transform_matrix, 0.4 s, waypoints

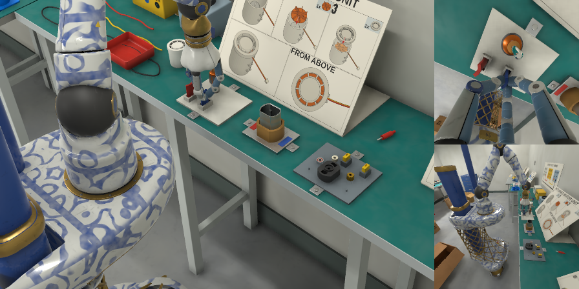R 420 86 49, 1 0 -100, 0 -100 0, 3, tips 0 -10 147, 7 5 146, -7 6 146. Base. Camera -404 -877 1031, 49 55 -67, 71 -70 -7
matrix: 1.000 -0.003 0.014 0.420 -0.003 -1.000 0.002 0.086 0.014 -0.002 -1.000 0.049; gripper: 0.003; thumb: 0.000 -0.010 0.147; index: 0.007 0.005 0.146; middle: -0.007 0.006 0.146
base: 0.000 0.000 0.000

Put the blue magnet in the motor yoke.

matrix: 1.000 -0.003 0.014 0.420 -0.003 -1.000 0.002 0.085 0.014 -0.002 -1.000 0.061; gripper: 0.000; thumb: 0.000 -0.003 0.143; index: 0.003 0.000 0.143; middle: -0.003 0.001 0.143
